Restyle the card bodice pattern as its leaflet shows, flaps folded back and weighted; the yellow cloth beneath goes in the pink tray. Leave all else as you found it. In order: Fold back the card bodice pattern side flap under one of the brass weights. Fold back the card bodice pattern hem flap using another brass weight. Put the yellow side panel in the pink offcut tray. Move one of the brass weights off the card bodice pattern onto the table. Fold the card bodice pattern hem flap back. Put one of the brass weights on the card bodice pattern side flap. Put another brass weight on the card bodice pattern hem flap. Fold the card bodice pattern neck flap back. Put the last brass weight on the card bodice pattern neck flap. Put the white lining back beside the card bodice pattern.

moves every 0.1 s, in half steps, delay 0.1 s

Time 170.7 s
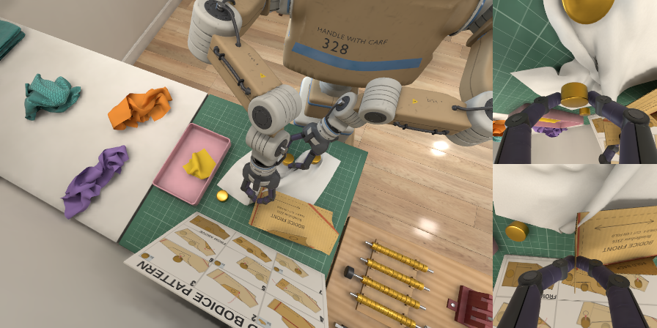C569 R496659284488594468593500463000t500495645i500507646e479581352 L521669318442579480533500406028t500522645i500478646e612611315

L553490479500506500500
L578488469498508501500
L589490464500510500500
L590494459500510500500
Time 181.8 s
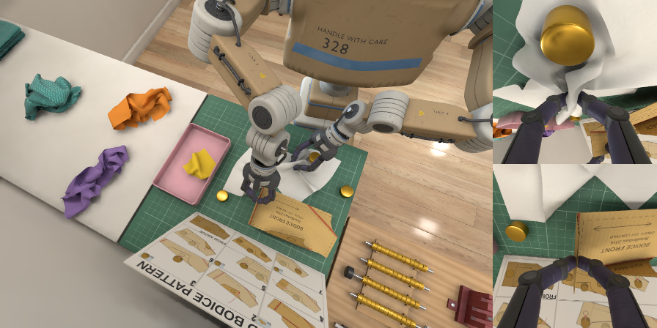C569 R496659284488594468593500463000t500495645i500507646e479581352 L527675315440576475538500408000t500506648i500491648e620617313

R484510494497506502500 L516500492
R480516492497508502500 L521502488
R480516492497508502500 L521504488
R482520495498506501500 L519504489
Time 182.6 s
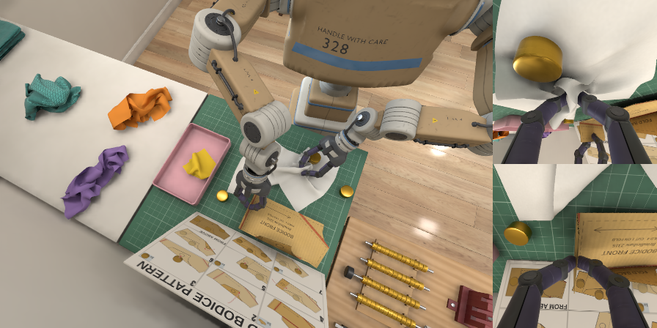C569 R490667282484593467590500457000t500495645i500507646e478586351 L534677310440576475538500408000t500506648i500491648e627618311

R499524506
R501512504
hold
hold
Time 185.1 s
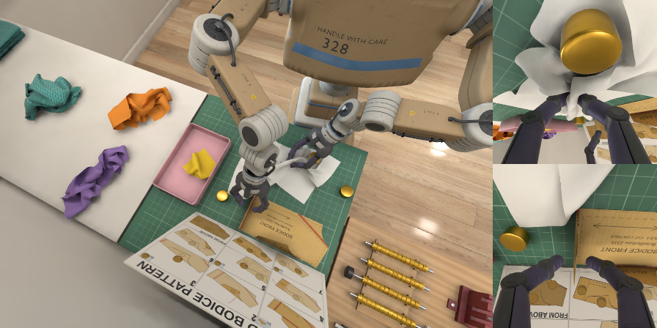C569 R489670282484593467590500457048t500467646i500531647e477588351 L525678318441577475538500408000t500506648i500491648e617619314

hold
Ri500503500
R502494503500498500500 Lt500475485i500535478
R502478503497488499500 Lt500486491i500523486
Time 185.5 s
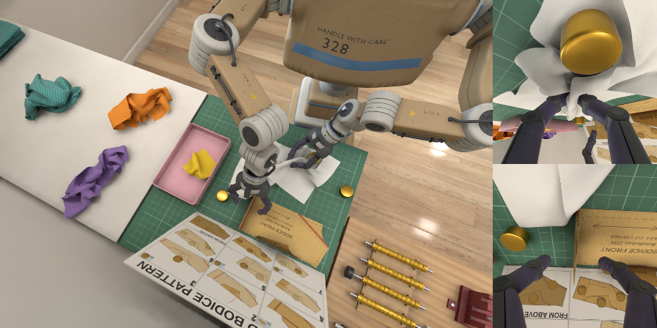C569 R489670282484593467590500457062t500461646i500539647e477588351 L525678318440576475538500408000t500506648i500491648e617620314

R498462504496476501500 Lt500508497i500498496
R487458509493468500500e458472531 Lt500519498i500480498
R477468516493464500500 Lt500524500i500475500
R467482522493464500500 Lt500520501
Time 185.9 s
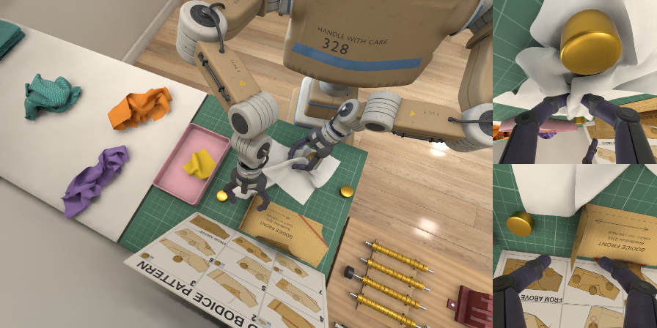C569 R488664283490592461596499474062t500461646i500539647e472584355 L526678318440576475538500408017t500518645i500484646e617620314

R459492525492464498500 L501494502t500509500i500490500
R457498526492464498500 L507478503
R458500528493462500500 L512462504
R460504527493462500500 L517450503500498500500
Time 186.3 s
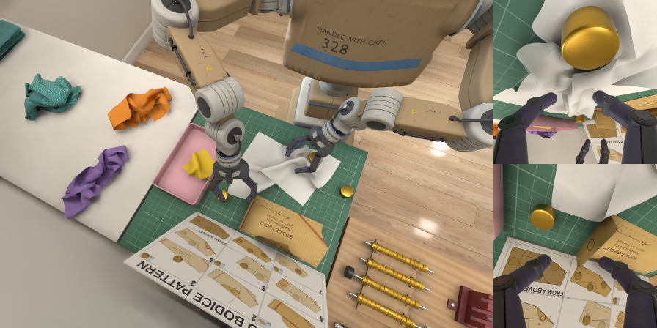C569 R478663288503589455600498504062t500461646i500539647e455584368 L526675318440576475538500408046t500532646i500469646e618617313

R461510524492462498500 L519446497e508456490
R462518523492462498500 L532444476499498498500e526454485
R464520522491464501500 L545446453499498498500
R467522520491466501500 L554454433500496500500
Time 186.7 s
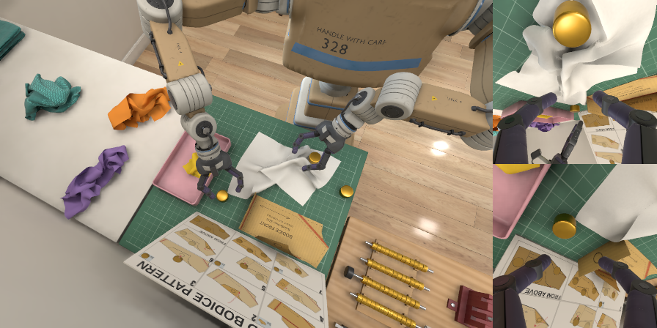C569 R470666293516586452595499530062t500461646i500539647e445589378 L532664313441577474540499408046t500532646i500469646e623609311

R475522517493470500500 L557468423500496500500
R486514512496480501500 L560482417500496500500
R494502506 L560496414500496500500
L559504415
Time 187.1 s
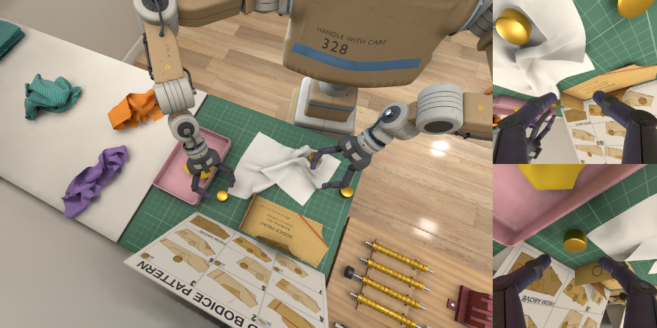C569 R467670295523585452590501544062t500461646i500539647e443592381 L543660298442577473542500409046t500532646i500469646e634607309

L555504417500496500500
L547504430
L534502451
L521500474
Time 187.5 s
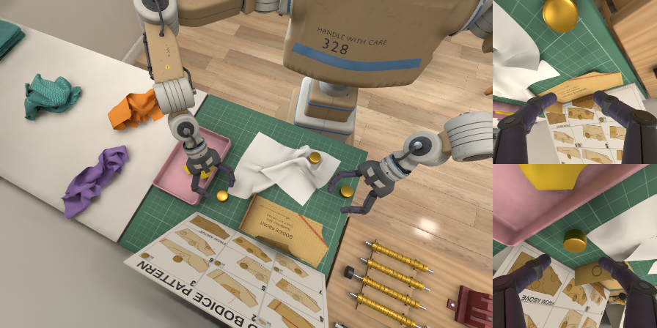C569 R466670295523585452590501544062t500461646i500539647e443592381 L553661281442577472544500410046t500532646i500469646e647609309

hold
hold
hold
R506520494502500499500t500505500i500495500
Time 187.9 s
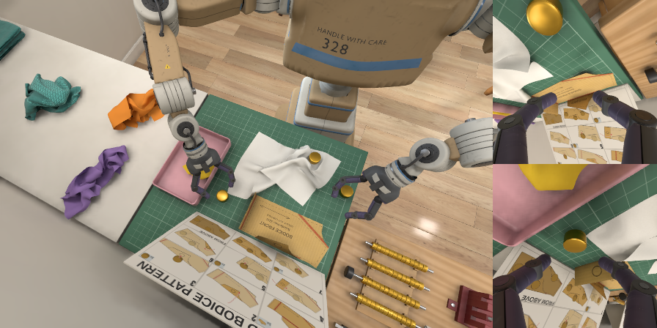C569 R466670295523585452590501544062t500461646i500539647e443592381 L554661280442577472544500410046t500532646i500469646e648609309

R510542486
R509546489t500505500i500495500
R505534497t500504500i500495500e506516484
R501518502t500504500i500495500e505506489
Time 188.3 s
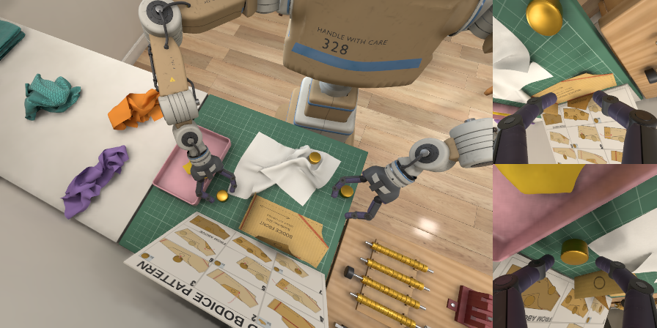C569 R468678292524585453590500544051t500466646i500534647e444596377 L554662280442577472544500410046t500532646i500469646e648609309

R501504502t500504500i500495500
Rt500504500i500495500
Rt500504501i500495500
Rt500504500i500494500
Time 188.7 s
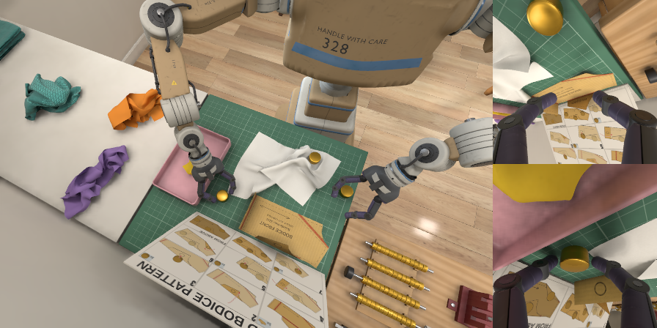C569 R468679292523585453590500544041t500471646i500528647e444596377 L554662280442577472544500410046t500532646i500469646e648609309

Rt500505500i500494500
Rt500506500i500495500
Rt500501500i500499500
Rt500508498i500487496
Rt500516494i500475490
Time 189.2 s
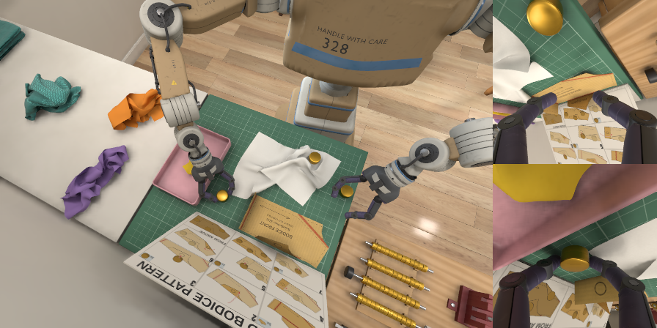C569 R467679292523585453590500544034t500474647i500525647e444596377 L554661280442577472544500410046t500532646i500469646e648609309

Rt500522491i500467485
R501492502i500469486
R504476502t500522491i500469486
R509452499498502501500t500521492
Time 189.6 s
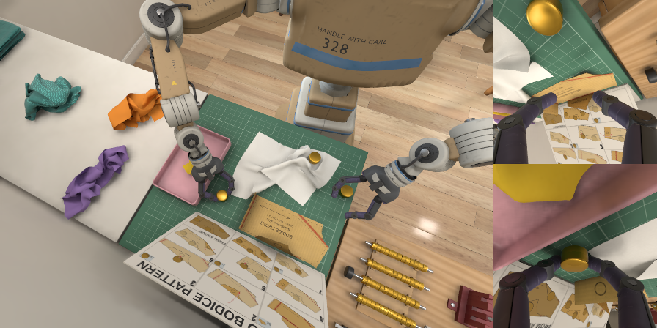C569 R468678292523585453590500544029t500477645i500522646e444595377 L554662280442577472544500410046t500532646i500469646e648609309

R517426493500504500500
R529412483500506500500
R549428462500508500500
R567454443500508500500
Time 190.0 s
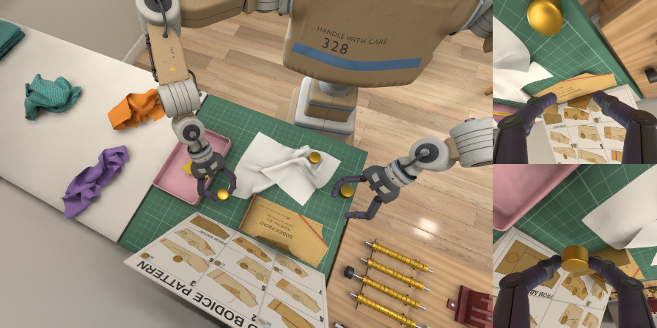C569 R473663288521585451592500540029t500477645i500522646e447588375 L554661280442577472544500410046t500532646i500469646e648609309

R579478428500508500500
R581492424500508500500
R580496425500510500500e587504422
R580496425498510501500e596504428
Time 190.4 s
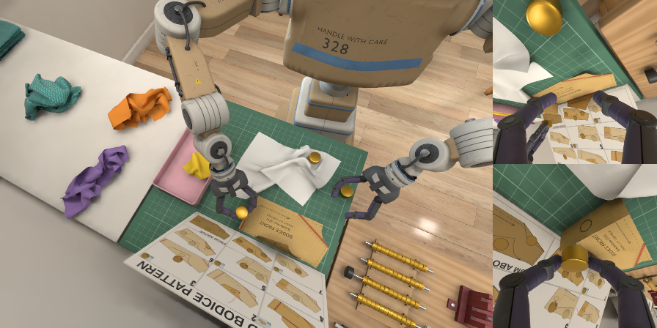C569 R489662272519585451594499534029t500477645i500522646e462588360 L554662280442577472544500410046t500532646i500469646e648609309

R580496425498508501500
R576498427498508501500
R568502440498508501500
R557508459
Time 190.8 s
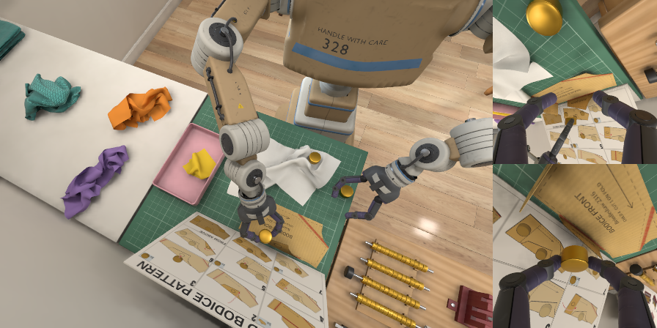C569 R505662257516585450596499529029t500477645i500522646e484591347 L554661280442577472544500410046t500532646i500469646e648609309

R536510485
R519512504
R508512516
R507508522
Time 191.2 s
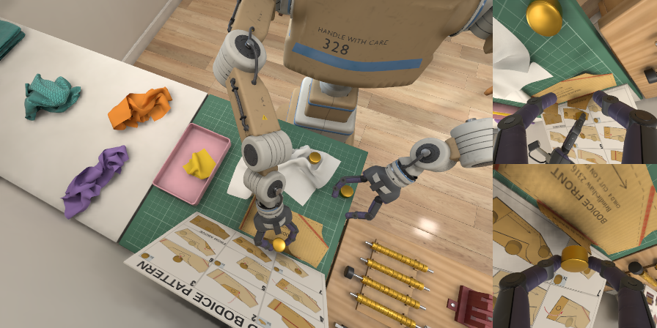C569 R510665255515585450596500528029t500477645i500522646e490594345 L554661280442577472544500410046t500532646i500469646e648609309

R508506523
R508508523
R508512523
R508516519
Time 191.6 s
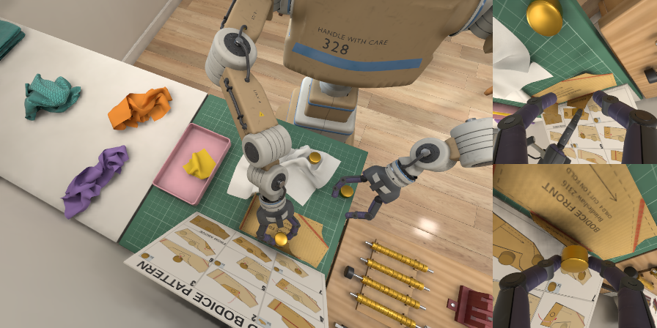C569 R512667259515585449596500528028t500477645i500522646e485593347 L554661280442577472544500410046t500532646i500469646e648609309

R505520511
R502524506
R498524501
R496522498
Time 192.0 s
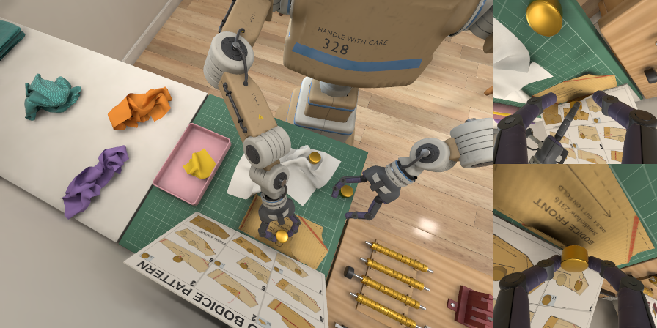C569 R512673260515585449596500528029t500477645i500522646e484597347 L554662280442577472544500410046t500532646i500469646e648609309

R497518495
R498514497
R498508501
hold
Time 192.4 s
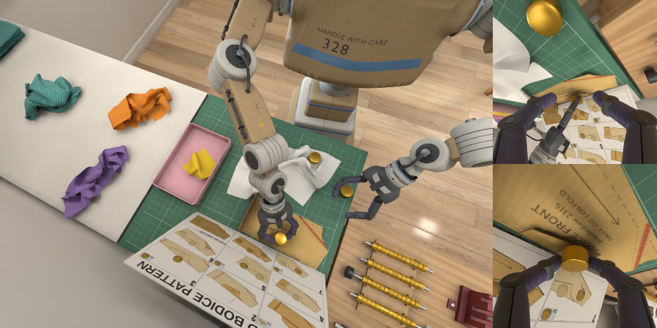C569 R512677259515585450596500528029t500477645i500522646e485600346 L554662280442577472544500410046t500532646i500469646e648609309

hold
hold
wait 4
R498496501
R496498498
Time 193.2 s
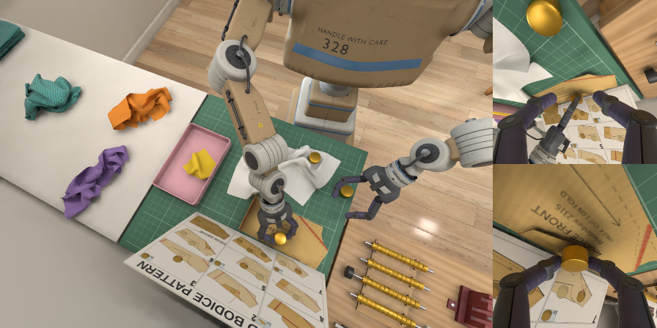C569 R512677259515585449596500528029t500477645i500522646e485600346 L554661280442577472544500410046t500532646i500469646e648609309

R498500497
R498500497
hold
hold
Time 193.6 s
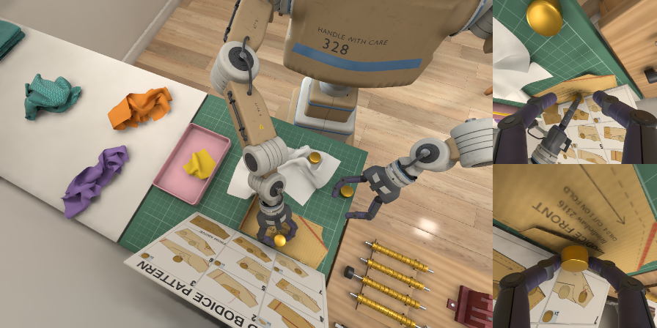C569 R511677258515585449596500529029t500477645i500522646e487601345 L554662280442577472544500410046t500532646i500469646e648609309

hold
R499498506
R499500506
R498502504
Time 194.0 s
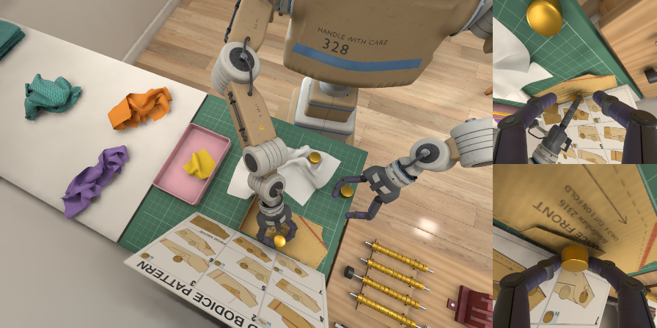C569 R511677258515585449596500528029t500477645i500522646e487601345 L554661280442577472544500410046t500532646i500469646e648609309

R498502504
hold
hold
hold
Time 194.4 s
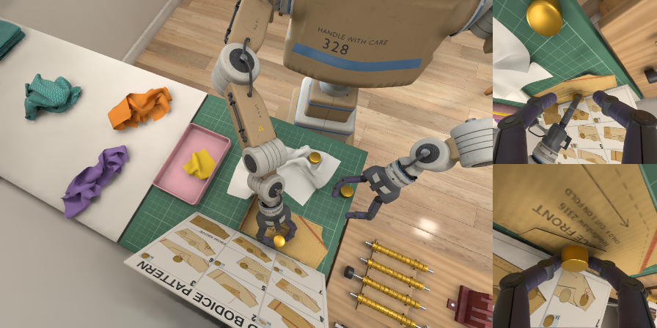C569 R511678258515585449596500528029t500477645i500522646e487601345 L554662280442577472544500410046t500532646i500469646e648609309

hold
R501498504
hold
hold
hold
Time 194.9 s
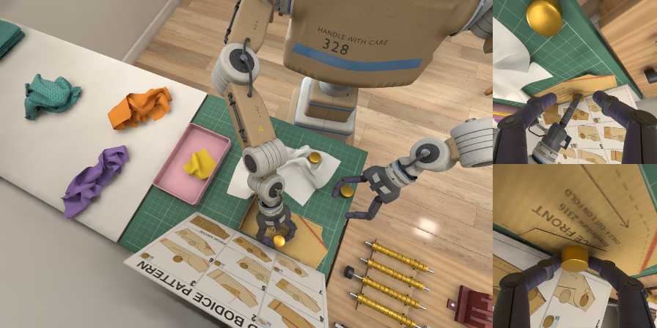C569 R511679258515585449596500528029t500477645i500522646e487601345 L554661280442577472544500410046t500532646i500469646e648609309

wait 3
R499498503t500511497i500484495
Rt500501500i500499500
Rt500498500i500502500
Rt500496500i500504500
R501498504t500491500i500509500
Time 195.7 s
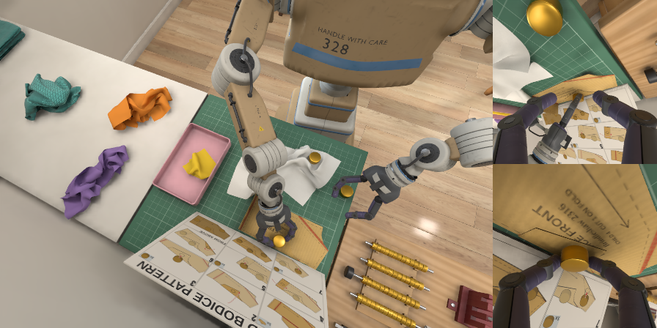C569 R511679258515585449596500528033t500475646i500524647e487602345 L554661280442577472544500410046t500532646i500469646e648609309

Rt500490500i500510500
Rt500494500i500508500
Ri500503500
hold
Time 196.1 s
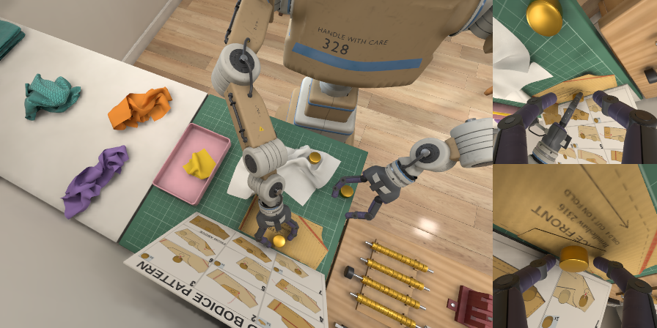C569 R511679258515585449596500528050t500467646i500534646e487602345 L554661280442577472544500410046t500532646i500469646e648609309

hold
Rt500498501
hold
R499486506500498500500
R497466509500494500500
R502448525500486500500
R512440547501474502500t500501499
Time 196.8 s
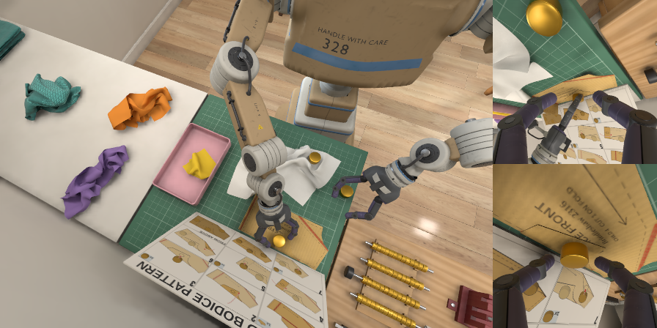C569 R511676258516585450595500530052t500465647i500534646e485600346 L554662280442577472544500410046t500532646i500469646e648609309

R525448570503464501500
R537464588504458502500t500501500e450460529
R547480599504458502500e457464529
R549486602504458502500
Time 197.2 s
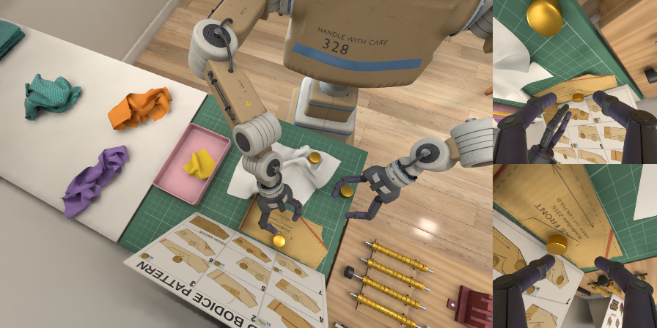C569 R515666271525586455586501551051t500466646i500533646e475590351 L554661280442577472544500410046t500532646i500469646e648609309

R550488604504458502500
R549488602504458499500
R550492604504458499500
R549498602504458502500e489488512
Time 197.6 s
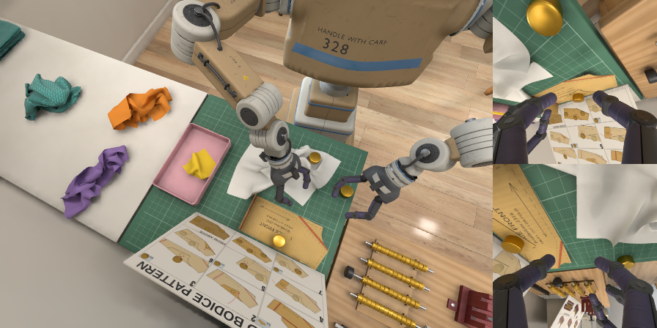C569 R527664294537587466565501576051t500466646i500533646e466584358 L554661280442577472544500410046t500532646i500469646e648609309

R549508602504458502500e494494506
R549520602504458502500e498498501
R541524590504462502500
R533522574504468502500
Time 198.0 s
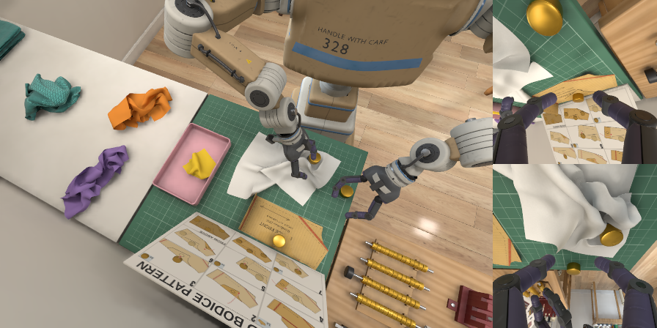C569 R536666312543588478544501590051t500466646i500533646e465583359 L554661280442577472544500410046t500532646i500469646e648609309

R522512548503478501500
R511504524502490499500
hold
hold
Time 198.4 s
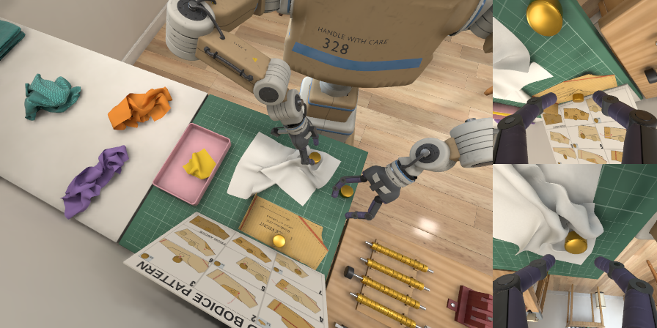C569 R540669323545588486529500596051t500466646i500533646e465584359 L554661280442577472544500410046t500532646i500469646e648609309

R501498502
hold
hold
R503498501
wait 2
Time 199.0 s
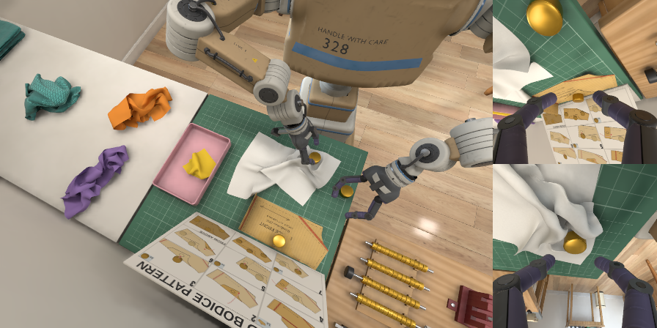C569 R541669323545588486529500596051t500466646i500533646e465584358 L554661280442577472544500410046t500532646i500469646e648609309

hold
R507520500t500505500i500495500
R515540497
R513544498t500506500i500495500
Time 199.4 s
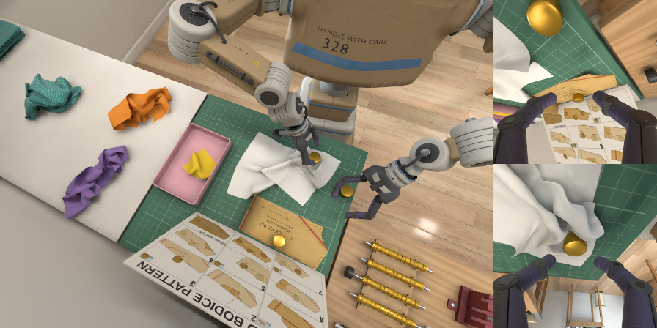C569 R542673323545588486529500596045t500469646i500531647e467587356 L554661280442577472544500410046t500532646i500469646e648609309

R506536501t500506500i500495500
R501518502t500506500i500495500
Rt500506500i500495500
R501498502t500500499i500495500
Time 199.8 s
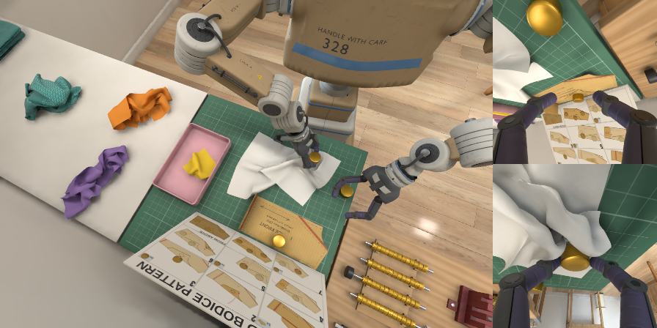C569 R543679322545588486529500596034t500475647i500526647e468591355 L554661280442577472544500410046t500532646i500469646e648609309

Rt500506498i500492498
Rt500515495i500480493
R500496500t500523492i500470488
R498484501t500523491i500468486
R498468501
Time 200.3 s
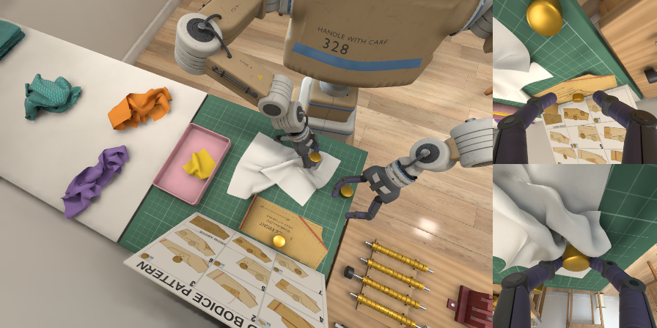C569 R543679322545588486529500596029t500478646i500524646e468591355 L554662280442577472544500410046t500532646i500469646e648609309

R492452498t500522491
R485444496
R483442492e491462518
R486450493
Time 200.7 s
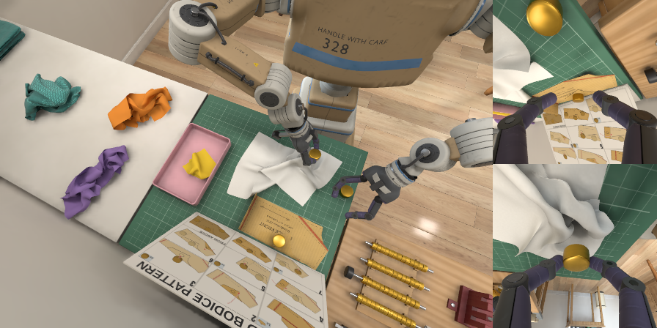C569 R541669321545588486530500596028t500479646i500524646e466586357 L554661280442577472544500410046t500532646i500469646e648609309

R492468496
R497486499
hold
hold
R473496492500504500500
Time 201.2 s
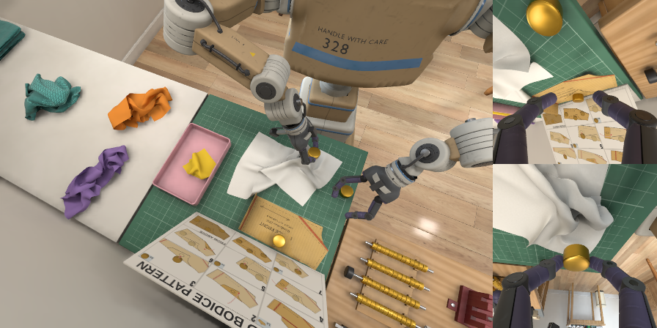C569 R539664320545588486530500596028t500479646i500524646e465581360 L554662280442577472544500410046t500532646i500469646e648609309

R442494481500510500500
R416492472500514500500
R403492466500518500500
R399492464500518500500
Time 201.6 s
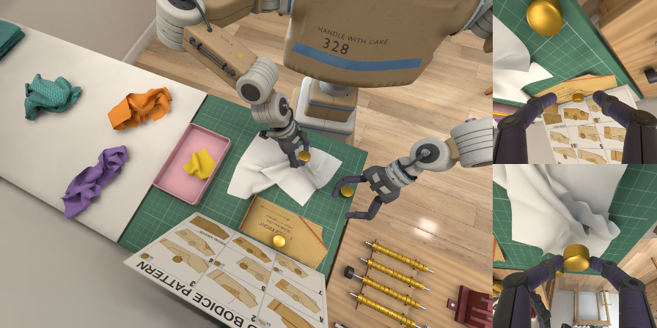C569 R526664315544588483536500593028t500479646i500524646e457582366 L554661280442577472544500410046t500532646i500469646e648609309

R399492464500518500500e471504529
R402492465498518501500e478502524
R400492466498518501500e485504517
R401494463501518502500e489502512
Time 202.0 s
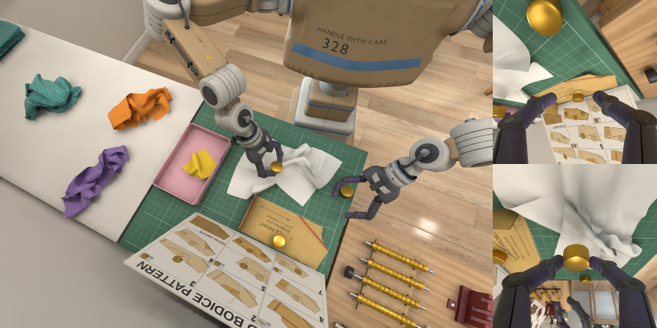C569 R505663307542588477548500588028t500479646i500524646e451583372 L554661280442577472544500410046t500532646i500469646e648609309

R403494459500518500500
R419500451498514501500
R435508443499508503500
R455512436499504503500
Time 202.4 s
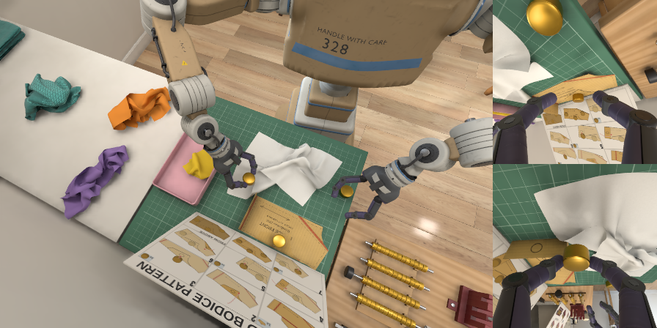C569 R486663298539588473557499582028t500479646i500524646e452585370 L554661280442577472544500410046t500532646i500469646e648609309

R471516435
R493518442
R510516454
R519512468
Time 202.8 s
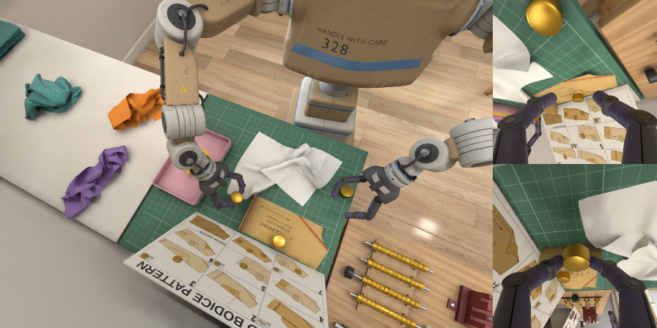C569 R480667285539588473558499581028t500479646i500524646e461590360 L554662280442577472544500410046t500532646i500469646e648609309

R524506479
R527502487
R528502491
R526504492
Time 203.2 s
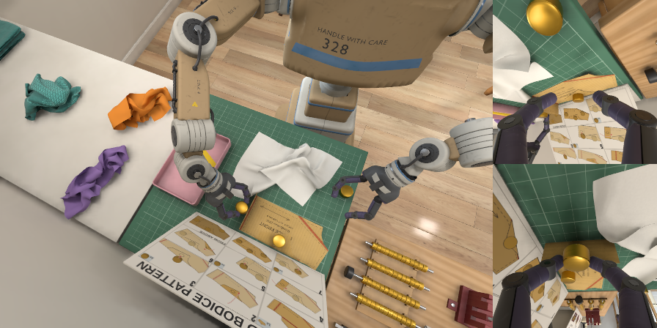C569 R485669280538588473558500581028t500479646i500524646e466592356 L554661280442577472544500410046t500532646i500469646e648609309

R526508492
R523512492
R522514493
R518518495
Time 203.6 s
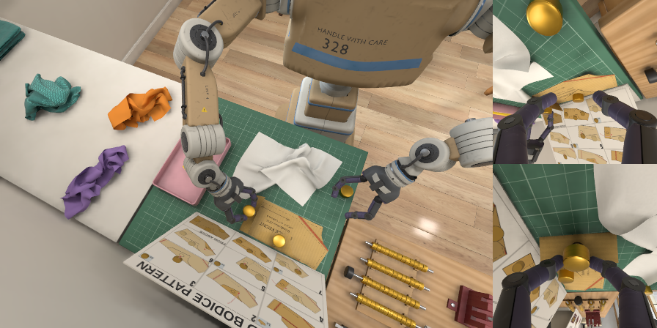C569 R490672278538588473558500581028t500479646i500524646e469594354 L554661280442577472544500410046t500532646i500469646e648609309

R515518497
R512516499
R508512502
R504504502
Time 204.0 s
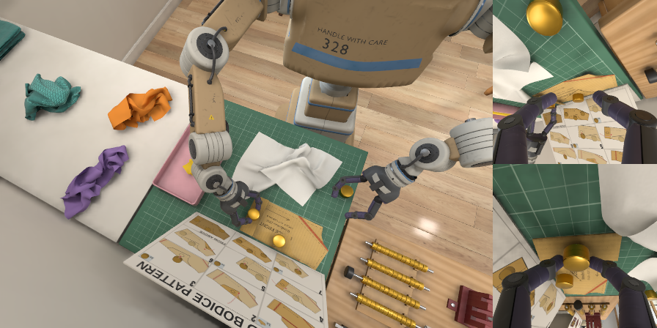C569 R492676276538588473558500581028t500479646i500524646e470597352 L554662280442577472544500410046t500532646i500469646e648609309

hold
hold
hold
hold
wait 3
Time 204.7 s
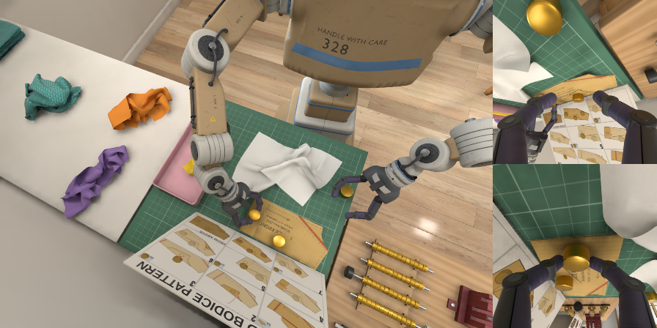C569 R492677276538588473558500581028t500479646i500524646e471597352 L554661280442577472544500410046t500532646i500469646e648609309

R501498504
R501502504
R501504504
R502502503
hold
